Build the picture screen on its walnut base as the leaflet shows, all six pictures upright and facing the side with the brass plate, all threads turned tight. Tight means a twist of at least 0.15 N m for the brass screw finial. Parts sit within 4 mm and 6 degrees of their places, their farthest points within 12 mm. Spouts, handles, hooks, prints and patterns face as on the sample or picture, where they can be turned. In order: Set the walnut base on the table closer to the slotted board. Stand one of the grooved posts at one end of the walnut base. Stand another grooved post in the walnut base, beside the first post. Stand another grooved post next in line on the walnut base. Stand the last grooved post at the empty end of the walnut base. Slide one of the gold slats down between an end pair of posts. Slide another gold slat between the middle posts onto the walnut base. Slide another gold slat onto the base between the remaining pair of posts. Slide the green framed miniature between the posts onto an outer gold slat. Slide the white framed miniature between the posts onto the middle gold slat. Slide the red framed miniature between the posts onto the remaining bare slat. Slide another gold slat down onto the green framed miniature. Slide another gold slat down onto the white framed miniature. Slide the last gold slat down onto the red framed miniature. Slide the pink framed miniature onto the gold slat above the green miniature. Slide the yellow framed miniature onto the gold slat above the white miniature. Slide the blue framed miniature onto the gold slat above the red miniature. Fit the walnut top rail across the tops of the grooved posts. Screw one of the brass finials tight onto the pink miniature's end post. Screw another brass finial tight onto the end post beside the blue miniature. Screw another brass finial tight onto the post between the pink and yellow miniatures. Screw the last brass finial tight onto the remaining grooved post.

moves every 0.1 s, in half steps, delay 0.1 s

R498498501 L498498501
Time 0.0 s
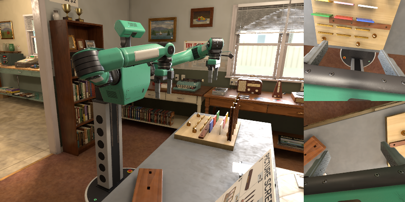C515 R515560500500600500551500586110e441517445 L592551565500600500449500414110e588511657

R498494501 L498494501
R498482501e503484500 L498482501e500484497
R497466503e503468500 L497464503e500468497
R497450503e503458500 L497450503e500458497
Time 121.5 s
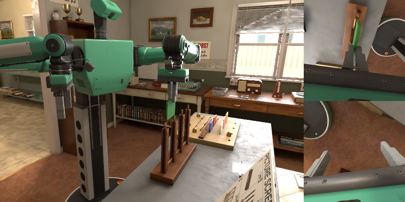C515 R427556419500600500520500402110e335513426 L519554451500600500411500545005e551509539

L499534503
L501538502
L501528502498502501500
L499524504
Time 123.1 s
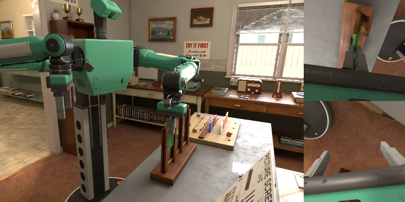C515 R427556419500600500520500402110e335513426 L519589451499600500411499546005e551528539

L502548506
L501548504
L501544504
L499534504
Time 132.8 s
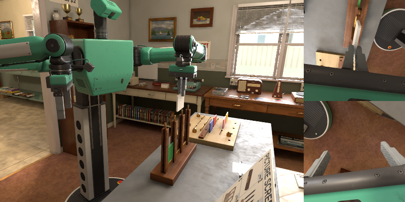C515 R427556419500600500520500402110e335513426 L531553473499600500411499546005e565510560

hold
hold
hold
hold
hold
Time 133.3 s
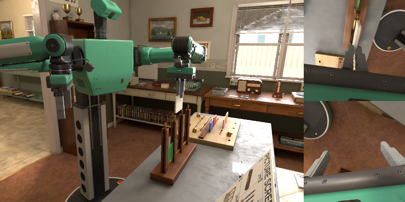C515 R427556419500600500520500402110e335513426 L530554472499600500411499546005e564510559

L502498506
hold
hold
hold
L499516503
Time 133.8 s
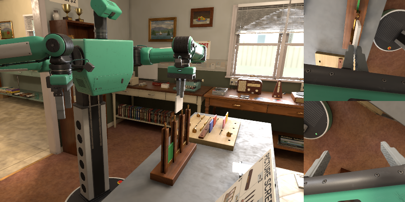C515 R427556419500600500520500402110e335513426 L530554473499600500411499546005e564511559

L498532501e499514496
L501536502e499512496
L501528502
L499526503
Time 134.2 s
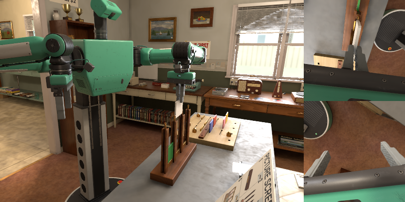C515 R427556419500600500520500402110e335513426 L530561472499600500411499546005e564513559

L499528504
L499538504
L501548504
L501554504
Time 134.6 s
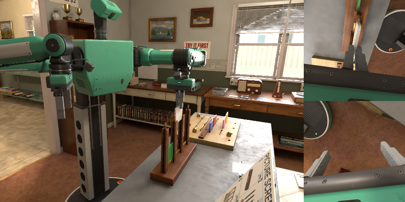C515 R427556419500600500520500402110e335513426 L530569472499600500411499546005e565518559

L499554504
L499552504
L499550504
L501546502
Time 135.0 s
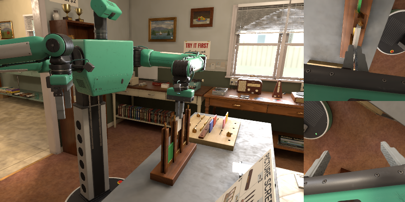C515 R427556419500600500520500402110e335513426 L530581472499600500411499546005e565524560

L498544501e497516497
L498542501
L499540503
L501544504
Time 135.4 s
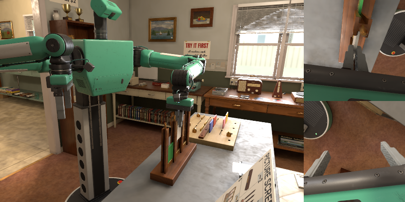C515 R427556419500600500520500402110e335513426 L530589472499600500411499546005e564527559

L502548506
L501548504
L499542504
L499532504
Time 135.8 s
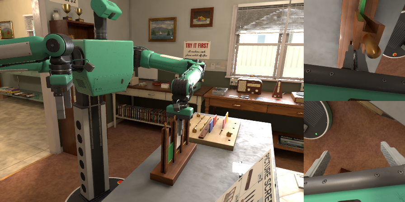C515 R427556419500600500520500402110e335513426 L530600472499600500411499546005e563534559

L499522504500500500510
L501510502500500500509
L501504502
hold
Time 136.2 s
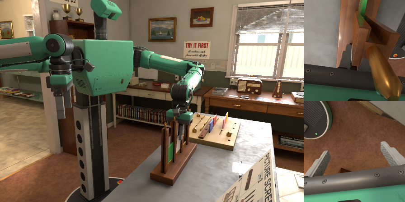C515 R427556419500600500520500402110e335513426 L530603472499600500411499546014e563535559

hold
hold
L499476504
L499452504
L501424502e506456500
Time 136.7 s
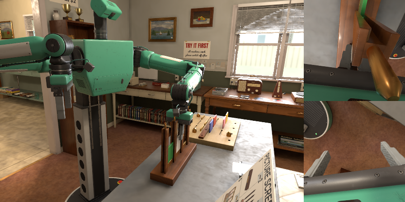C515 R427556419500600500520500402110e335513426 L530602472499600500411499546014e563535559

L499406503
L501392502
L499394504500500500506
L505404509
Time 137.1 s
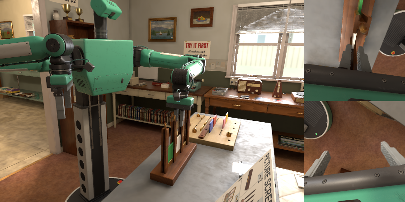C515 R427556419500600500520500402110e335513426 L530584472499600500411499546014e565525560

L510424518
L520450529
L527472540e518484536
L541488558e522492558
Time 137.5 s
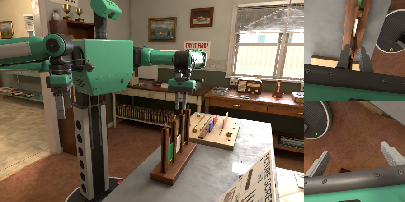C515 R427556419500600500520500402110e335512426 L533567476499600499411500546020e567517565

L553496576e526498578
L562500590e525502593
L565500595e523502600
L566500597e517504602
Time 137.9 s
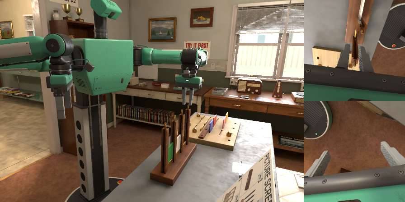C515 R427556419500600500520500402110e335512426 L544566492499600499411499546020e573517585

L566502597e511504601
L563514594e505506597
L562526592
L564536589
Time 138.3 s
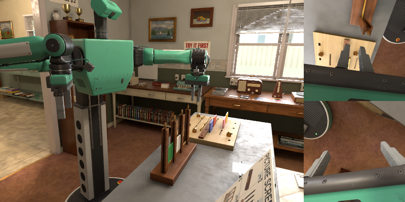C515 R427556419500600500520500402110e335513426 L558569512499600499411499546020e574518607

L564542589
L559546588
L558544586
L558544586e480506577
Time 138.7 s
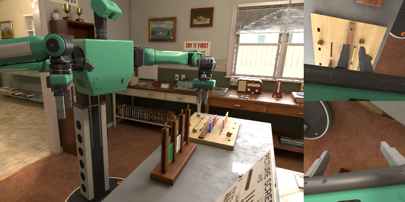C515 R428556419500600500520500402110e335513426 L571578530498600499411499546020e571522626

L560544586e478502572
L559544588
L559546588
L558546586
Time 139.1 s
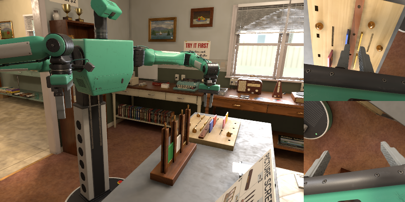C515 R428556419500600500520500402110e335513426 L584588548498600499411499546020e566523641

L560544586
L557542583
L552540578
L544532568
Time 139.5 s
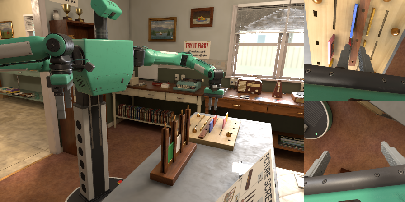C515 R428556419500600500520500402110e335513426 L596596563498600499411499546020e562524649

L536526554
L524518537501500497500
L514512525
L506504513
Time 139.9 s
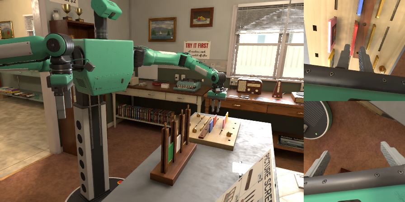C515 R428556419500600500520500402110e335513426 L604603575499600499411499546020e559524654

hold
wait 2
L498498501
L497498499
hold
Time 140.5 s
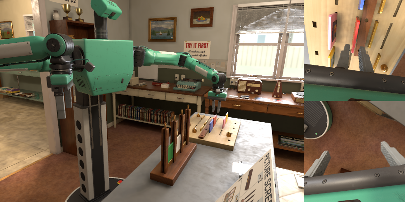C515 R428556419500600500520500402110e335513426 L605603576499600499411500546020e559524654

L497498499
hold
hold
hold
L496514501
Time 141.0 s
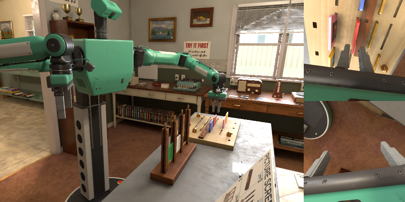C515 R428556419500600500520500402110e335513426 L605603576499600499411500546020e559524654

L496530501e505504490
L498534501e508500487
L500528500e505506490
L500524500e504508492
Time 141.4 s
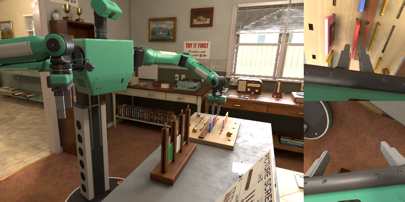C515 R428556419500600500520500402110e335512426 L604609576499600499411500546020e560525653

L497520503
L498510501
hold
hold
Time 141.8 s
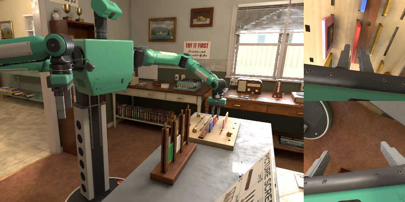C515 R428556419500600500520500402110e335513426 L604613576499600499411500546020e560526652

L498498501500500500480
hold
hold
hold
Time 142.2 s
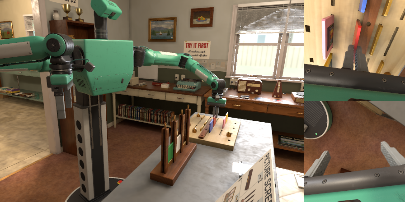C515 R428556419500600500520500402110e335513426 L604613576499600499411500546005e560526652

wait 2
L498480501
L498460501
L494444495
L491434490
